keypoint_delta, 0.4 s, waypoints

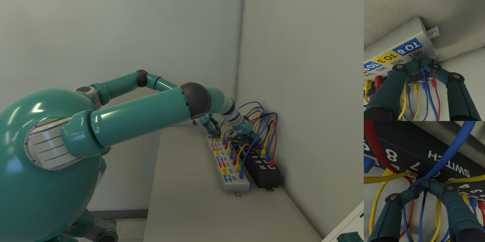R 309 386 782, 62 78 13, -45 21 87, 0, tips 0 -6 143, 12 -4 141, -12 15 148. L 189 420 995, 64 77 -7, 39 -24 89, 0, tips 0 8 143, 12 6 142, -12 -14 145. Base. Camera 479, 0 33 94, 100 1 0

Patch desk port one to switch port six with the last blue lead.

R501499501498503498498504498t500528481i500487492m500468484 L503504501496504500496504500t500472482i500513491m500527488 B500500500
